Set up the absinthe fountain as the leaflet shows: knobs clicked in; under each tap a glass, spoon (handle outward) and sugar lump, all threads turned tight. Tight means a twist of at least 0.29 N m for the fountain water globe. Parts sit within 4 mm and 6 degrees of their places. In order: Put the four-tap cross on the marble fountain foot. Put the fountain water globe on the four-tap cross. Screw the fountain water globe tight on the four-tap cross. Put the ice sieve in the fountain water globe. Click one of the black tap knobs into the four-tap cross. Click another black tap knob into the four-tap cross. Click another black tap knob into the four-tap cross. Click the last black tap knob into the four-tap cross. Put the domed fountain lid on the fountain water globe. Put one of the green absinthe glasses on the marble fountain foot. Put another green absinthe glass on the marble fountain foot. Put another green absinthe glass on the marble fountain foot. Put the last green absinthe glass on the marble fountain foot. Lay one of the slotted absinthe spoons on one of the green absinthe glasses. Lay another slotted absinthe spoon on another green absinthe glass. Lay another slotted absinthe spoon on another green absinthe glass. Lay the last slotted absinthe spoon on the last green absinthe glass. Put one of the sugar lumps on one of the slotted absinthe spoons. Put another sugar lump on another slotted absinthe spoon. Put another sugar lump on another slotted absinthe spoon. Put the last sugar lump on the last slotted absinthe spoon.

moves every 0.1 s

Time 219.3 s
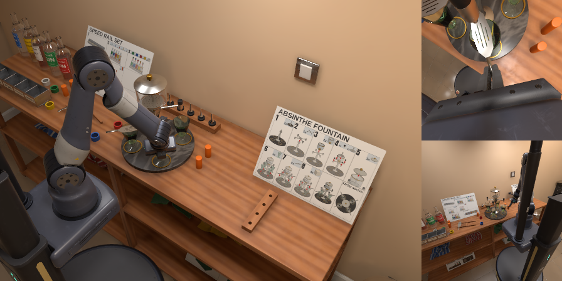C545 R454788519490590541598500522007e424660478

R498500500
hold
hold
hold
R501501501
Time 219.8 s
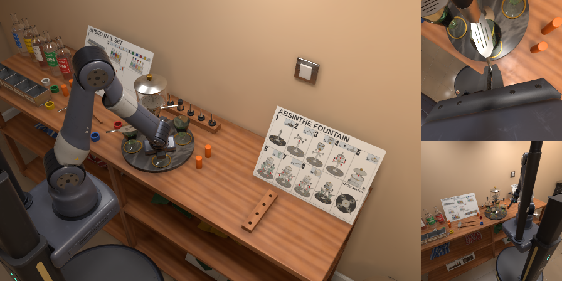C545 R454788519490590541597500522007e424660478

R502503502
R502505502
R501506502
R500505501
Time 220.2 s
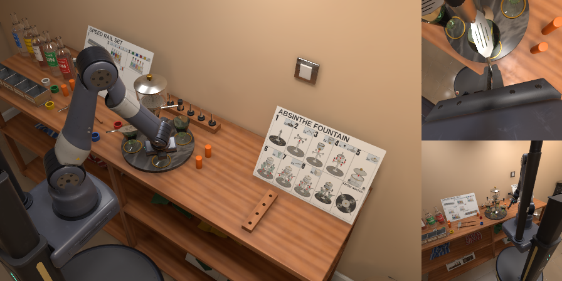C545 R454790520490590541598501522007e426661480

R500504500
hold
R500500500500500500523
hold
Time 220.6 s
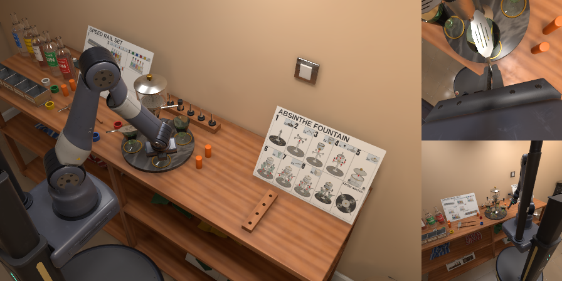C545 R454791520490590542597500522010e427662480

hold
R500500499
hold
hold
hold
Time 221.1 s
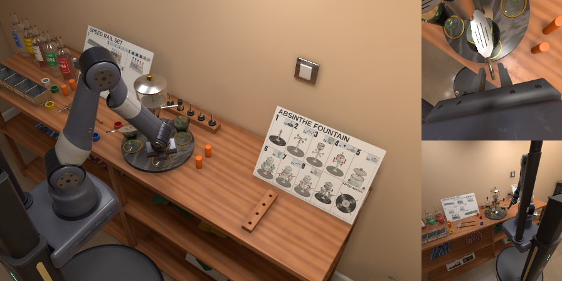C545 R455791520490590541597500522030e428662480

hold
R499491500
R497482501500499500500
R489477504499496500500
R480476508499493499500
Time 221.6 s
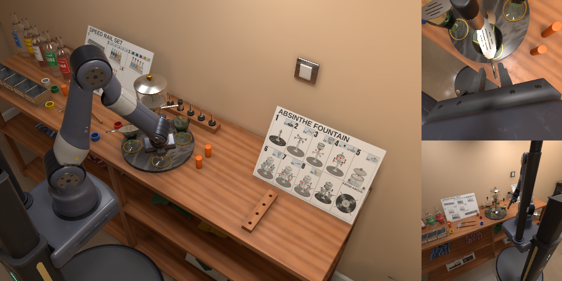C545 R452785521489591541597501525030e421659478

R468477514498488499500
R457479518497484499500
R449482521496481499500
R444483524496478498500
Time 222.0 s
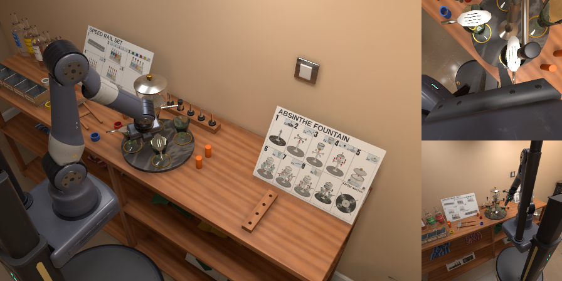C545 R435776528483593533589500546030e406654477

R442485525496477498500
R442487526496478498500
R447493529497478497500
R449500533498478497500
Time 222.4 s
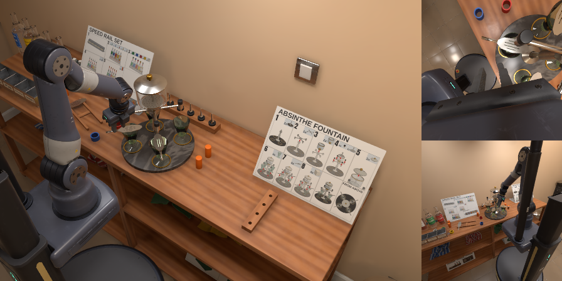C545 R410771540479596520569500573030e396653477

R452508536498478498500
R454514538498478498500
R455518541498478497500
R456519542498478496500
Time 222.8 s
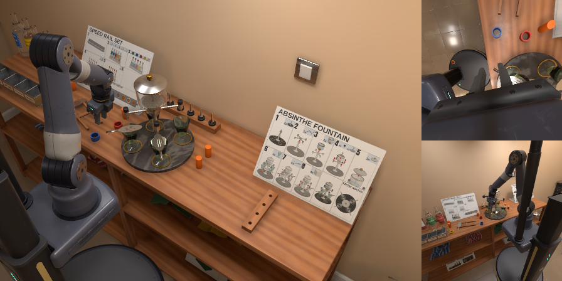C545 R390776556479597509541500591030e393657494

R457520542499478496500
R456521543500478497500
R457520543500479497500
R457520543500478496500
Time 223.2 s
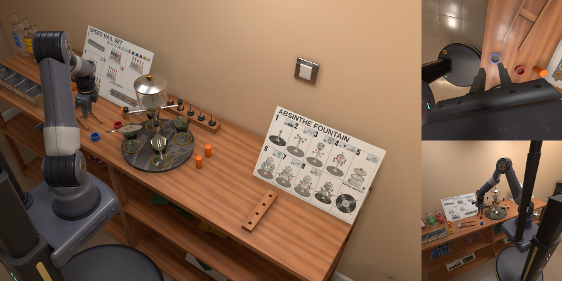C545 R371785575484599501510500600030e385667514

R457520543500478496500
R458520542501478496500
R457520543502478496500
R457520543502478496500
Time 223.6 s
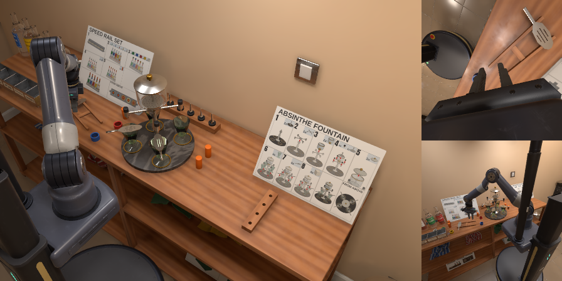C545 R351793594491600497476501597030e373683530

R459520542502479496500
R459519542503479496500
R463517538503481497500
R469515532502484497500
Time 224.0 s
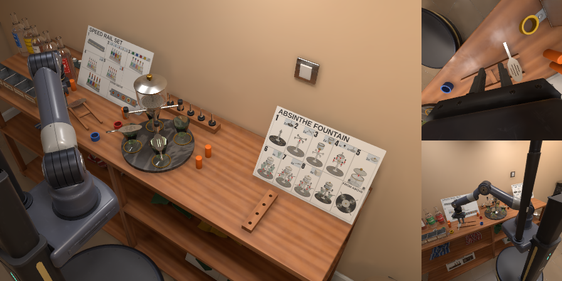C545 R334801611498600498447501585030e361705541

R478510522502489498500
R486507514502493499500
R494502507501496500500
hold
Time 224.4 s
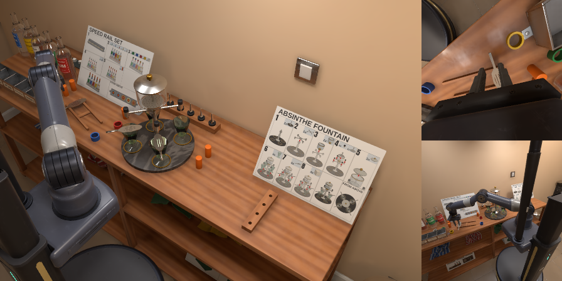C545 R327805619501600499437501578030e356719545

hold
hold
hold
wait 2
R501499498
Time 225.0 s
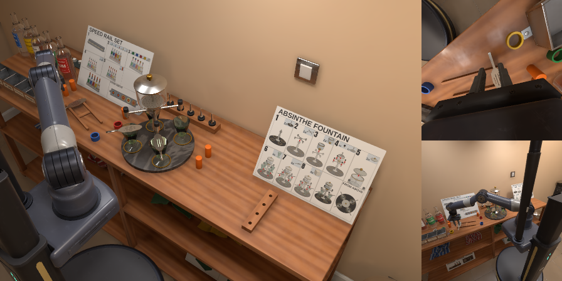C545 R327805619500600500437500578030e357718545

hold
hold
hold
R500507499
R499516498
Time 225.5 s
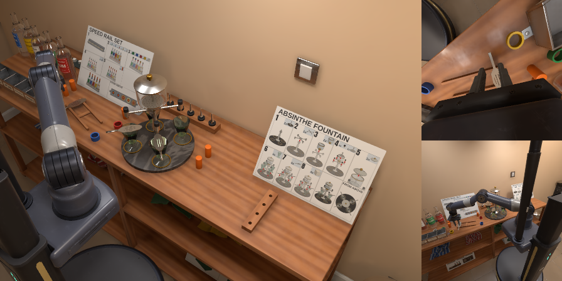C545 R327806619500600500437500578030e357719545

R499522498
R499523498501499500500
R500521499
R500517499
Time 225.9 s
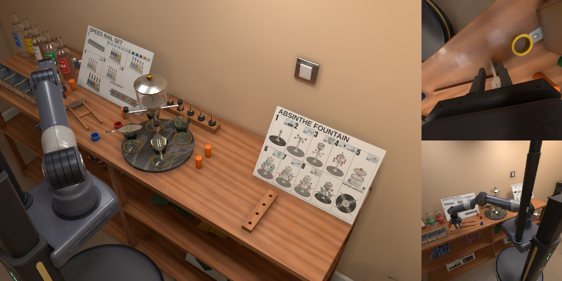C545 R326816618500600500437500577030e356724546

R500511499
R500507498
hold
hold
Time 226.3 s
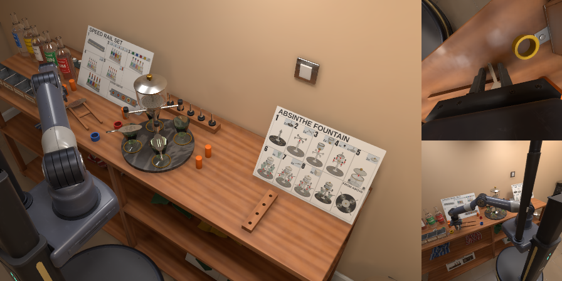C545 R326820618500600500437500577030e355727546

R501499499500500501470
hold
R501499500500500500500
R500498499
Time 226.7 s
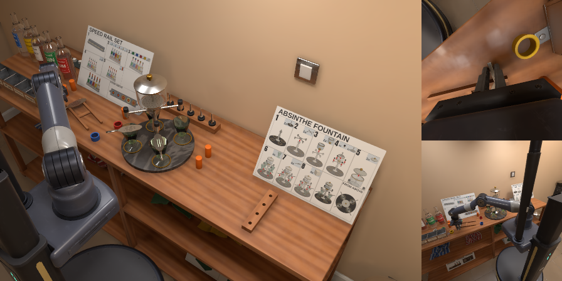C545 R326820618500600500437500577009e356727546

hold
R500499499
hold
hold
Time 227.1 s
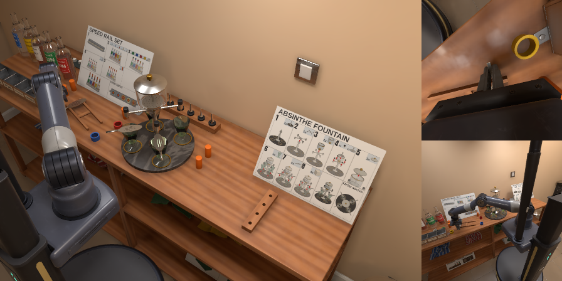C545 R326820618500600500437500577007e356727546

hold
R501491499
R501481499
R503472500500498500500
R507466500500495500500
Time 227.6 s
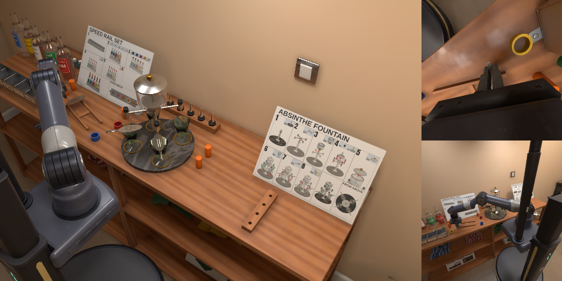C545 R327813618500600500436500576007e356722546

R514458501500489500500
R520453503500484500500
R527449504500479500500
R532446505500475499500
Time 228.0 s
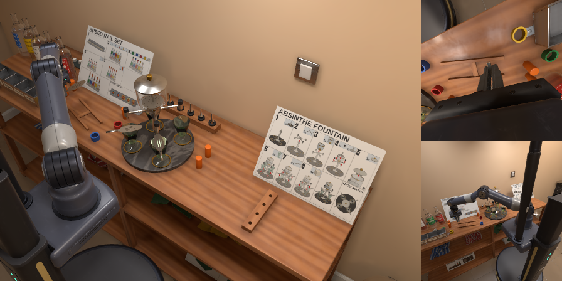C545 R335794620499600501420499560007e362709543

R535446503499474499500
R536449499499475499500
R540450494500477500500
R542452488500480500500
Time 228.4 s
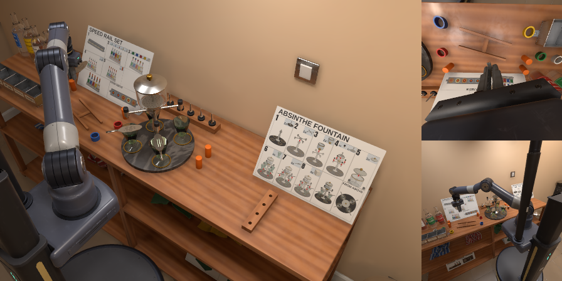C545 R351771620500600500403500526007e371696539

R543456482500483500500
R545458477500485499500
R545460476499486499500
R547459475499486499500
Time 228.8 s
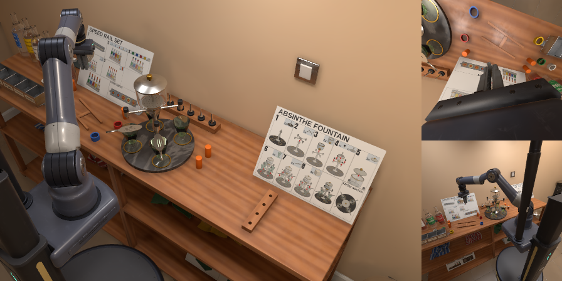C545 R370753612500600500400500502007e381680529

R547459475500486500500
R546459476500486500500
R546461477500485499500
R547466479499484499500
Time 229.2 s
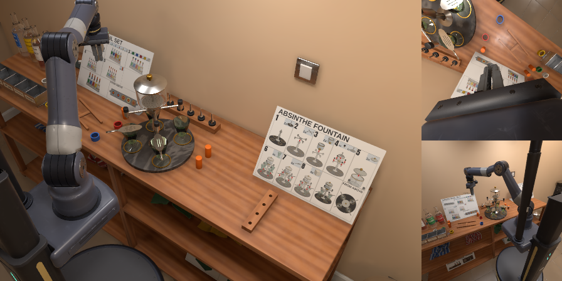C545 R391735602500600501402500479007e390670517

R549477484499482500500
R550490491500480500500
R553504498500476500500
R555515504500473499500
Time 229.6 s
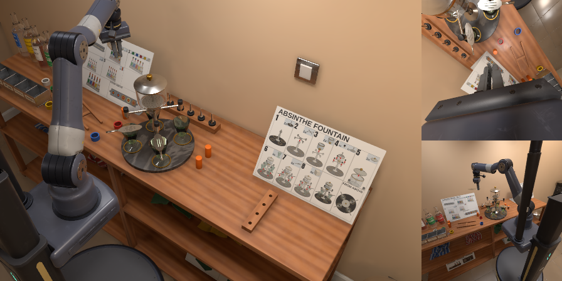C545 R413730598499600500413499450007e398669515

R557524508500472499500
R557527509500471499500
R559529510500470500500
R557528510501470500500
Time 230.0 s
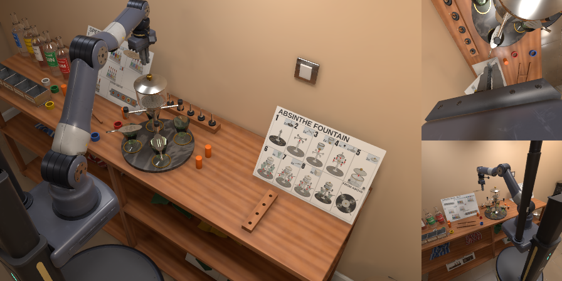C545 R438742602499600499443499418007e410678523

R556528510501470500500
R556528508500470499500
R555529504500472499500
R550529497501475500500
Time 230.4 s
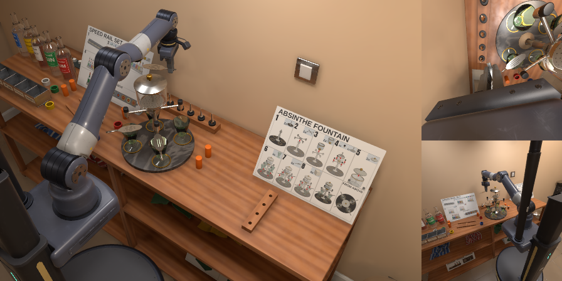C545 R463755606500600499484499401007e425695531

R543529485501479500500
R537531474501484499500
R530532462500488499500
R525533454500491500500
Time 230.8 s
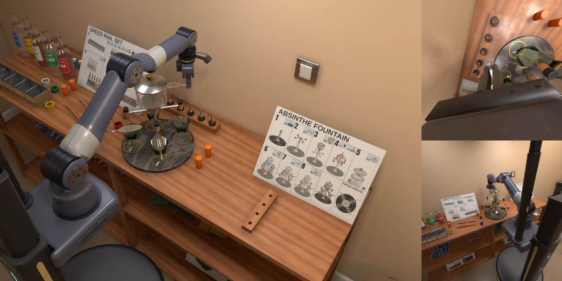C545 R479769596500600500510500400007e433696527

R522532452500493500500
R520530454500494500500
R515526462500495500500
R510522471500496500500
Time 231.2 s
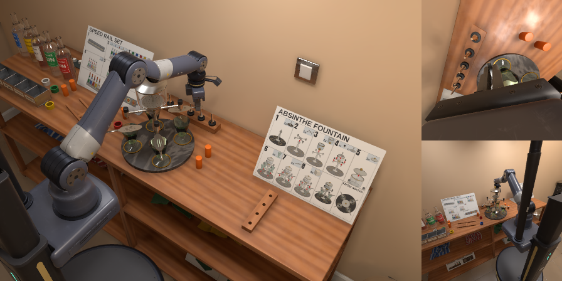C545 R488783577500600500519500402007e438690518

R504516482500497500500
R500511490
R497506496
R498503498
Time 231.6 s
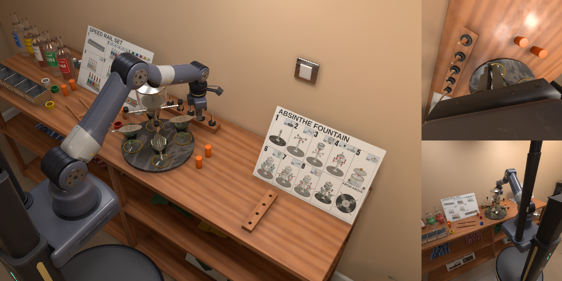C545 R489788572500600500522500402007e439690517

hold
hold
R499499500
hold
hold
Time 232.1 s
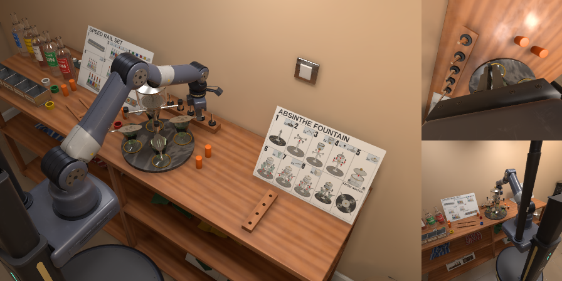C545 R489789572500600500522500402007e439690517

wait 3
R499499499
hold
R499499499
hold
hold
R499500500499499503500
R499501501498499505500
